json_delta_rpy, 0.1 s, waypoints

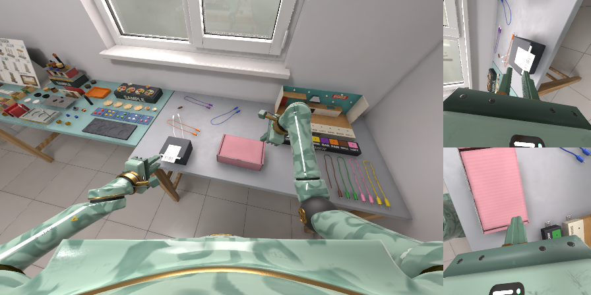R 527 -186 138, 30 25 -92, 94 -23 24, 0. L 397 252 158, 83 -19 -52, -51 10 -85, 22. Base. Head 0 54. Camera 112 0 652, 58 0 -81, 0 -100 0

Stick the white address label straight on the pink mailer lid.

{"right": {"position": {"x": -0.2, "y": -0.4, "z": -0.1}, "rotation": {"roll": 0.9, "pitch": 0.3, "yaw": 0.0}}, "left": {"position": {"x": 6.8, "y": 0.5, "z": -34.6}, "rotation": {"roll": -2.7, "pitch": -11.3, "yaw": 0.3}}, "base": {"forward": 0.5, "left": -0.6, "turn_left": 0.0}, "head": {"pan": 0.1, "tilt": 0.0}}
